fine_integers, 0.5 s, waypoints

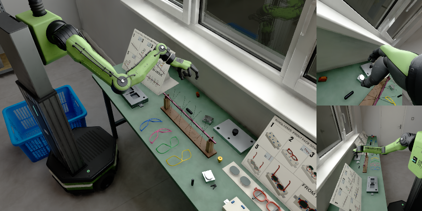R 498 -600 239, 13 -33 -94, 35 -87 35, 72, tips 15 3 124, 24 90 125, 6 91 125, -10 40 66. Base. Camera -461 -1293 1151, 51 51 -69, 68 -73 -3
49840,-60034,23934,27378,5233,920,7233,1491,288,12394,2358,8983,12538,650,9058,12486,-990,4031,6643,0,0,0

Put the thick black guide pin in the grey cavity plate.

49970,-59953,23948,27378,5231,914,7235,1500,297,12397,2356,9002,12537,647,9077,12488,-1009,4031,6595,4,0,1164
